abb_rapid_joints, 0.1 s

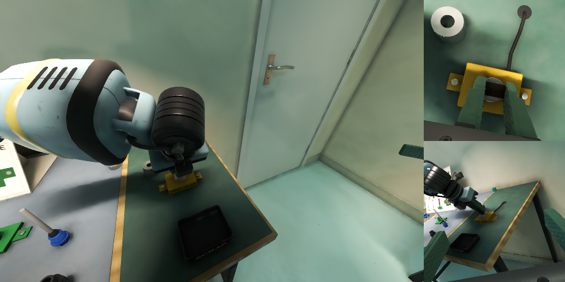R joints 40 46 50 132 -61 74 -10, 401 -335 187, 57 82 -7, 80 -57 -19, 110. L joints 153 19 -99 109 -98 92 109, 545 71 62, 46 19 -87, 37 -93 -1, 21. Torso joints 199. Base. Camera 267 -4 331, 83 -4 -56, -5 -100 0
T_ROB_R: MoveAbsJ [39.6,45.8,49.6,132.2,-60.7,73.7,-9.9], vmax, fine, tool0;
T_ROB_R: g_MoveTo 110.0;
T_ROB_L: MoveAbsJ [152.6,19.4,-99.5,109.2,-97.7,92.1,109.3], vmax, fine, tool0;
T_ROB_L: g_MoveTo 20.8;
Set_torso [199.4];
Set_base [0.0,0.0,0.0];

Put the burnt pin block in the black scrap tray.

T_ROB_L: MoveAbsJ [154.3,19.4,-97.0,109.7,-94.9,93.3,107.0], vmax, fine, tool0;
T_ROB_L: g_MoveTo 0.9;
Set_base [-0.2,-0.1,0.0];
